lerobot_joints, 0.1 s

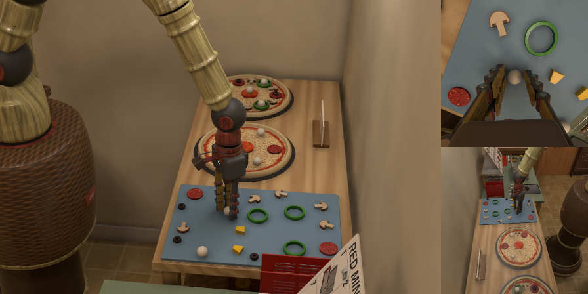R joints -3 26 38 90 1 25 -38, 569 28 32, 0 0 -100, 64 -77 0, 35. Torso joints 335. Base. Camera 827 -1168 1042, -19 81 -56, 97 22 0
{"j1.pos": -2.8, "j2.pos": 26.1, "j3.pos": 38.2, "j4.pos": 90.3, "j5.pos": 0.5, "j6.pos": 25.0, "j7.pos": -37.6, "grip.pos": 26, "t1.pos": 335.4, "forward.pos": 0.0, "left.pos": 0.0, "turn_left.pos": 0.0}

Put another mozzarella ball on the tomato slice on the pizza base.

{"j1.pos": -3.2, "j2.pos": 26.0, "j3.pos": 38.2, "j4.pos": 90.3, "j5.pos": -0.8, "j6.pos": 25.0, "j7.pos": -36.1, "grip.pos": 19, "t1.pos": 335.4, "forward.pos": 0.0, "left.pos": 0.0, "turn_left.pos": 0.0}
